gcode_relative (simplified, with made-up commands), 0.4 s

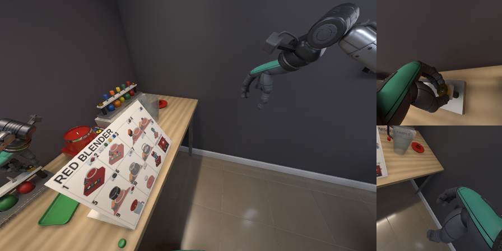R 497 -218 367, -1 1 -100, 97 26 -1, 63, tips 15 7 125, 24 85 125, 6 85 125, -10 40 66, -22 39 59. L 404 652 109, 1 -1 -100, 27 -96 1, 21, tips 19 -28 124, 24 -65 125, 7 -62 125, -10 -40 61, -21 -39 55. Base. Head 0 36. Camera 111 -1 567, 78 0 -63, 0 -100 0

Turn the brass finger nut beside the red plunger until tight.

T1 G91 G1 X0.0 Y0.0 Z0.0 A0.0 B0.0 C0.0 S62.9
T2 G91 G1 X0.1 Y0.0 Z-0.1 A0.2 B0.1 C-8.8 S5.4
T2 M100 (thumb) -3.3 2.5 1.2
T2 M100 (index) -0.4 -0.3 0.1
T2 M100 (middle) -0.3 -2.3 1.6
T2 M100 (ring) 0.2 -0.8 -3.4
T2 M100 (little) -0.3 -1.1 -2.0
